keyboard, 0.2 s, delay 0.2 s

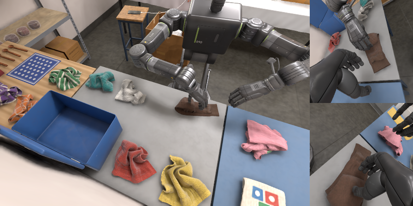R 222 680 446, -9 100 2, 97 9 -21, 42, tips 15 18 124, 21 75 126, 4 76 125, -12 76 122, -28 78 110. L 408 587 398, 0 100 0, 100 0 1, 55, tips 14 -12 125, 21 -82 125, 4 -82 126, -13 -82 122, -28 -85 109. Base. Camera 1514, 0 84 54, 100 0 0

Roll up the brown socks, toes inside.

R> f5 j1 x1
